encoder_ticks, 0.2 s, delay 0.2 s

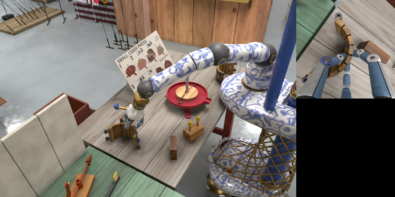R joints -75 65 -22 51 7 46 140, 412 624 76, 36 21 -91, 26 -96 -12, 22, tips 0 -6 146, 21 14 148, -20 16 147. Torso joints 520. Base. Camera -268 1154 914, 55 -55 -62, -75 -66 -8
1198,2782,1792,2627,2130,2575,3645,22,0,-6,146,21,14,148,-20,16,147,520,0,0,2048

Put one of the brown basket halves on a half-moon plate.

1209,2698,1805,2662,2124,2616,3581,7,0,15,133,15,-5,141,-16,-4,142,520,0,0,2048
